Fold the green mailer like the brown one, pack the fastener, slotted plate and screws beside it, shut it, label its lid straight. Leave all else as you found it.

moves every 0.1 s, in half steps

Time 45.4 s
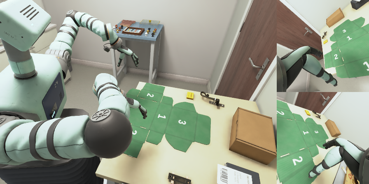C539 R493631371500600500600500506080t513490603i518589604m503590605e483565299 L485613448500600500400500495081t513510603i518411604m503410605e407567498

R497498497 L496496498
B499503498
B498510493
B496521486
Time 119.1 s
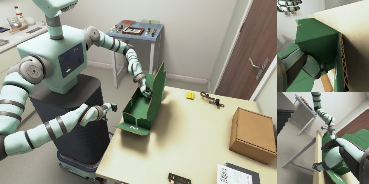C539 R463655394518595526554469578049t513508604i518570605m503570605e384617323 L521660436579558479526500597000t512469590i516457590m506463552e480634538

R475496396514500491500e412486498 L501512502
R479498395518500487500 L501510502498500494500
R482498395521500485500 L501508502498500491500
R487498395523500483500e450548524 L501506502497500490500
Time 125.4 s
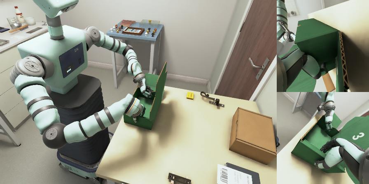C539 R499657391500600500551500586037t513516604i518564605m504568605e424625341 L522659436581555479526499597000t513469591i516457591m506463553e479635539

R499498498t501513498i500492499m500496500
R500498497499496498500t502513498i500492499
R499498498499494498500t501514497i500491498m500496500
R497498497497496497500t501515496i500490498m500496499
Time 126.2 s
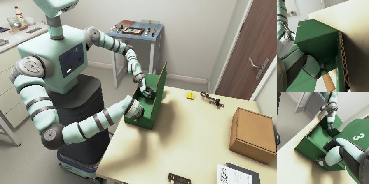C539 R499657388503600499546500589018t513527603i517555605m504559604e423625340 L522659436581555479526499597000t513469591i516457591m506463553e479635539

R499498498499496498500t501516495i500488496m500496499
R497500497497494497500t501517494i500486495m500495499
R498500494t502518494i500484495m500495499
R498500494499496498500t502518493i499483494m500494498
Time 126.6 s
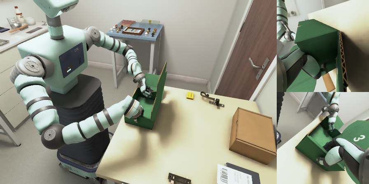C539 R499657388505600498543500590016t513528603i518556605m504558604e423625340 L522659436581555479526499597000t513469591i516457591m506463553e479635539

R499502493499496498500t501519493i499482494
hold
R498502494t501520492i499480493m500493498
Rt501521491i498479492m500492497
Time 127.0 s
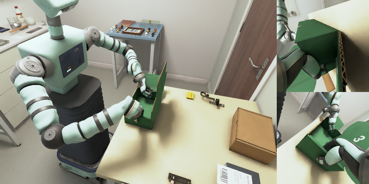C539 R499657388506600498541500591015t514529603i518556605m504558604e422625340 L522659436581555479526499597000t513469591i516457591m506463553e479635539

hold
Rt501522490i499478491m500491497
Rt502523489i501477491
hold
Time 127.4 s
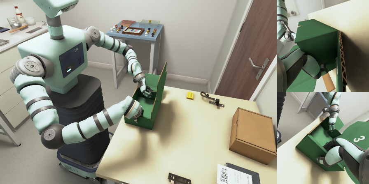C539 R499657388506600498541500591015t514529603i521556605m504558604e422625340 L522659436581555479526499597000t513469591i516457591m506463553e479635539

Rt502525488i498476490m500490496
hold
R496502495t500527486
R496502495497498500500t501528486i491477490
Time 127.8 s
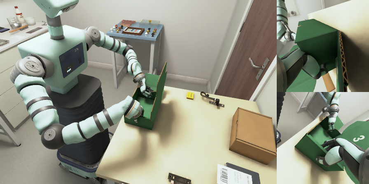C539 R499657388506600498542500591014t515529603i526554605m504557604e422625340 L522659436581555479526499597000t513469591i516457591m506463553e479635539

Rt501529484i490476489m500490496
hold
Rt505530484i499473488m500489496
hold
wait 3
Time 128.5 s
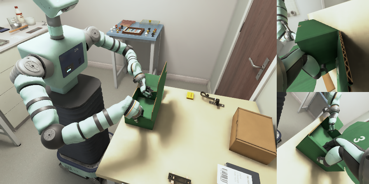C539 R499657387506600498541500591014t512529603i520555605m504557604e422625340 L522659436581555479525499597000t513469591i516457591m506463553e479635539

hold
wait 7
R498502494506500498500
R498502494515500496500
R498500494516500494500t506529484i497473487m500489495
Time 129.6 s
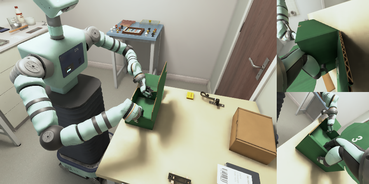C539 R499657387508600503541494591014t512530603i520555605m504557604e421627340 L522659436581555479525499597000t513469591i516457591m506463553e479635539

R498500494516500494500
R499500496516500494500
R499498498516500494500t506529485i498475488m501490497
R498496501510500497500t505526487
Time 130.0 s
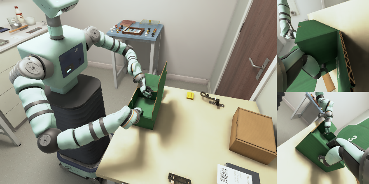C539 R499657387512598515540481590004t513534601i518549604m504552602e417631340 L522659436581555479526499597000t513469591i516457591m506463553e479635539

hold
R500498503
hold
hold
R501502504490500503500t505524487i498480489m499493497
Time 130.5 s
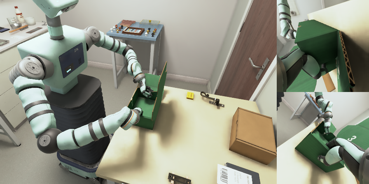C539 R499657386513598517540480589003t513534602i518549604m505551603e417631340 L522659436581555479526499597000t513469591i516457591m506463553e479635539

R504506505478498508500t505520491i499483492m499494498
R505510506474496509500t504517493i498484493m500496499
R505514506475494508500t504514494i500486494
R505520503483496504500t505514494i503489495m500498499
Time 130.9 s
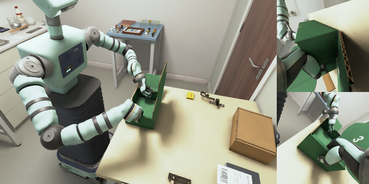C539 R499658387507600500538497592004t512532603i515548604m504550603e422626341 L522659436581554479525499597000t513469591i516457591m506463553e479635539

R503528500t505513495
R500532500t502516494i500492497m499501501
R500530500t502515494m500501501
R500528500t501515494
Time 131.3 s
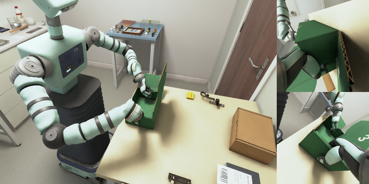C539 R499662387507600497538500593005t513532603i517548603m503551603e423627342 L522659436581555479525499597000t513469591i516457591m506463553e479635539

R498526501t502514495m500499500
R498520501
hold
Rt503513495i500492497
hold
Lt503485490i503513490m500499499
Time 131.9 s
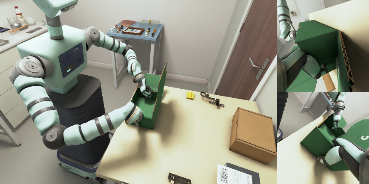C539 R499664387507600498538500593005t512532603i518548604m503551603e422629342 L522659436581555479525499597000t513469591i516457591m506463553e479635539

Rt503512495 Lt503486494i502510497m500501503
Lt502499508i499494511m499501519
Lt500520515i499469516m498487542
Lt500538512i501458511m497460549
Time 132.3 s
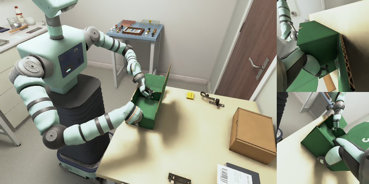C539 R499664387507600498538500593005t512532602i518549604m503551603e422629342 L521659436581554478526500597015t513478603i514439606m504463580e479635539

Lt498534505i502465502m498446537
R500510500 Lt500522499m500455514
Lt500515496i503494498m501471500
Lt501511496i502497499m501484497
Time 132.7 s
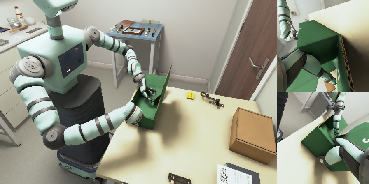C539 R499664387507600498538500593005t513532602i518549604m503551603e422629342 L522659436581555479526499597081t512508604i517413605m504412606e479635539

Lt501509497m500490498
R500510500t502508498i499494498m500499499 L498502501499500498500t500498501i500503501m500504500
R504510499498502501500t500502500i500498500m500499500 L497490505500498506500t500493502i500509500m500515501
R507510499498504501500t500499500i500501500m500501500 L495474507502496512500t500496501i500511500m500518501
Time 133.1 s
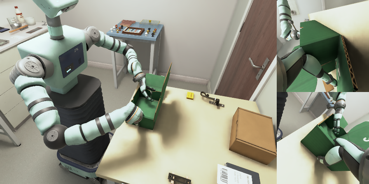C539 R500665387506600497539500592006t513531603i518549604m503551603e423629342 L521658437579558480525500597080t513510603i518419606m504414605e480634539

Ri500501500m500502501 L492464506503496516500t500499500i500510499m500513500
Rt500499499i500502500m500503500 L491462508504494520500i500503500m500512501
Rt500498500i500503500m500503500 L488452513506492526500i500505500m500505500
R497502500t500492500i500508500m500507500 L486446517506492532500m500505500
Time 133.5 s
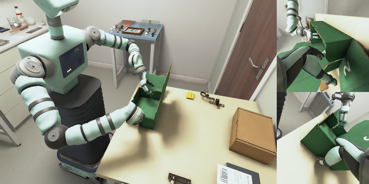C539 R501665387506600497539500592010t513529603i518552604m503554603e423629343 L520650439570569485520500598072t513510603i518426605m504426605e485625539

R497506500t500490501i500509501m500506501 L492446525504494533500t500488503i500504500m500501500
R497508500t500491501i500506501 L500448534503496534500t500474503i500511500m500505500
R497512500t500495501i500505501m500502501 L509454545498500535500t500491501i500501500m500502500
R499516498t500497501i500506501 L520458554494504536500t500494499i500498500
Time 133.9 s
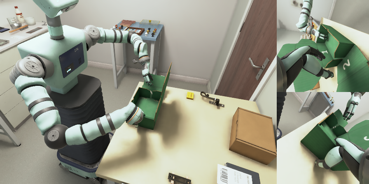C539 R501666387506600497539500592025t513520604i518556604m503559604e423629343 L519640446551585488518503598048t513493606i518434605m504430605e487610545

R499516498i500507502m500501501 L528460558491506536500t500500499i500501500m500502500
Ri500508502 L529466559491506536500t501481499i499514498m500508499
R499516498i500509502 L533476564490506537500t500500499i500498500m499499500
Ri500510502 L535486570487506534500t500502499
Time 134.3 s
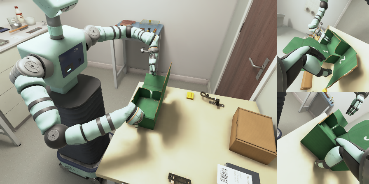C539 R501666387506600498539500592027t513518604i518556604m503560605e423629343 L525633462522595479520517597041t513487605i517436605m504433605e484603552

Ri500512502 L537506581485506531500
Rm500502500 L541524589482504528500m500498500
Ri500514503m500502501 L542538590481502527500t500501500
L537548578478504527500e495554491
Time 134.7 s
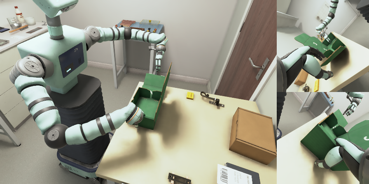C539 R501666387506600498539500592027t513518604i517556604m503561605e423629343 L533639481502593464517535592050t513492604i518430605m503429605e479608556

Ri500516503 L521566550473504520500e490582479
L508580525470502515500e485598470
Ri501518502 L499580508472500510500e485594463
Ri501519501 L497570500478500508500e488578461
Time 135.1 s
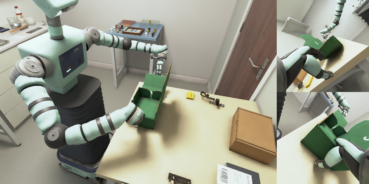C539 R501665387506600498539500592028t513518604i518556605m503561606e423629343 L535655486492583445514556582050t513492604i518430605m503429605e477627551

Ri501520501 L497540497488500505500e492544472
Ri501521501
Ri501521501
hold
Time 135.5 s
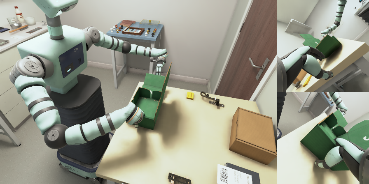C539 R501665387507600498539499592031t513518604i518561605m503561606e423629343 L534658486490581442513559580050t513492604i518430605m503429605e475632547

Rm500500499
hold
Rm500499500
Ri500512501
Ri500509501
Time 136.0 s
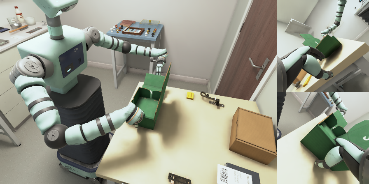C539 R501665387507600499539499592033t513518604i518566606m503561605e423630343 L534658485490581442513558580050t513492604i518430605m503429605e476632547

Ri500508501
Ri499507500
Ri499506500
Ri499505500 L492498472497500500500e495518488
Ri499504501 L483496433493500501500e490544467
Ri500503501 L477488417487498503500e486552459
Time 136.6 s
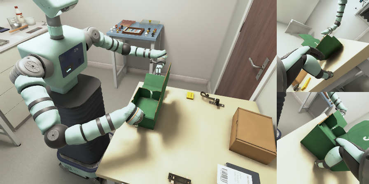C539 R501665388507600499539499592032t513518604i518565606m503560606e423630343 L533658479490580440513560579050t513492604i518430605m503429605e475637544

Ri500502501 L475480421483498504500
L476470428484500503500
Ri499501501 L477458433
Ri499500500 L479454434
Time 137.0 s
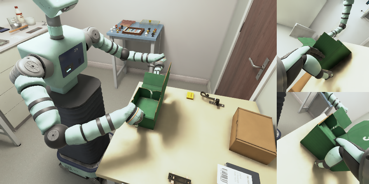C539 R501665388507600499539498592032t513518604i518565606m503560606e423630343 L528653464489573433512568573050t513492604i518430605m503429605e473642539

Ri499499500 L479456434
L478462437500500500500
Ri500498500 L478472440503500500500
Ri500497500 L481482443506500498500
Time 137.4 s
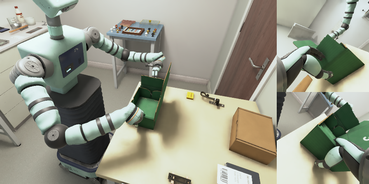C539 R501665388507600499539498592032t513518604i518564606m503560606e423630343 L523644449489574434512567573050t513492604i518430605m503429605e475642535

L483494449510500497500
Ri500496501 L484502456519500497500
Ri499496501 L485508460529500497500i500498500
Ri499495500 L489508468530500495500i500497500
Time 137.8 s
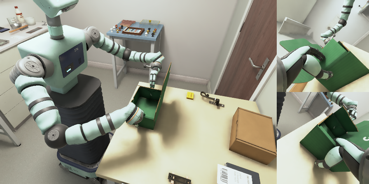C539 R501665388507600499539498592031t513518604i518563606m503560606e423630343 L519644440491583445513556582049t513492604i518431605m503429605e480639532

L495508478526500496500
Ri500495500 L497508484523500496500i500497500
Ri500494500 L496508485522500495500
L496514485525500495500
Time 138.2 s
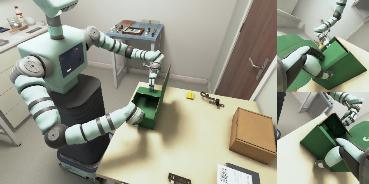C539 R501665388507600499539498592031t513518604i518563606m503560606e423630343 L518647437494592460515540590051t513492604i518428605m503430605e484633530

Ri500493499 L496520485530500495500i500501500
L497524487535500494500
Ri500492499 L498528491535500494500m500499501
L499528493533500496500
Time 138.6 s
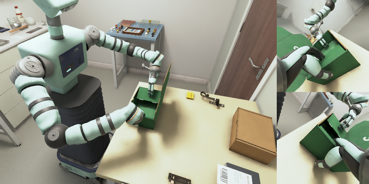C539 R501665388507600499539498592031t513518604i518563606m503560606e423630343 L518652436497599483516517597051t513492604i518429605m503429605e489627526

L499526493533500496500
Ri499491499 L499518493525500495500
hold
Ri499490499 L499500498503500500500m501501500
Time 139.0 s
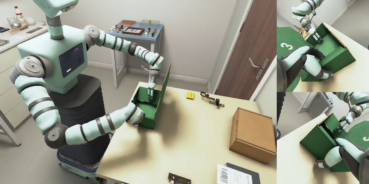C539 R501665388507600499539498592031t513518604i518563606m503560606e423630343 L518656435500600500516500599051t513492604i518429605m503428605e492624522

Lm501502500
Ri500489499 Lt500499500m501501500
Lt500494500i500505500m500501500
Ri500489498
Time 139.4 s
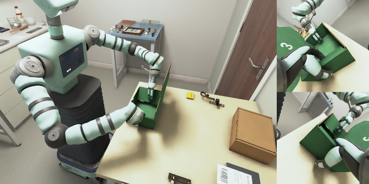C539 R501665388507600499539498592031t513518604i518562606m503560606e423630343 L518656436500600500516500599048t513489604i518431605m504428605e492624522

Li500505500m499500500
Ri499488498 Lt500496500i500499500
Lt500496500i500499500
Lt500500501
Lt500495500i500506500m500503500
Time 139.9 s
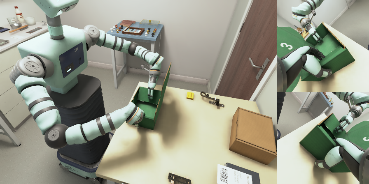C539 R501665388507600499539498592030t513518604i517562606m503560606e423630343 L518656436500600500516500599045t513486605i518430605m503427605e492624522

Ri500488498 Lt500495499
Lt500494499m500504500
Ri500487498 Lt500493499i500506499m500504499
Lt501492499i500506499
